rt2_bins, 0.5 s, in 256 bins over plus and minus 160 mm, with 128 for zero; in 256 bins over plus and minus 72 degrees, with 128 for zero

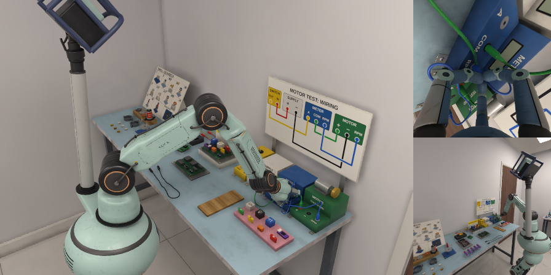R 631 -202 63, 75 7 -66, 66 9 75, 1, tips 0 -6 129, 9 5 132, -9 5 132. Base. Camera -311 -998 998, 48 73 -48, 83 -56 -2

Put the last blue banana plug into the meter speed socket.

0 112 126 148 129 128 128 204 128 120 131 137 134 133 116 134 132 128 128 128
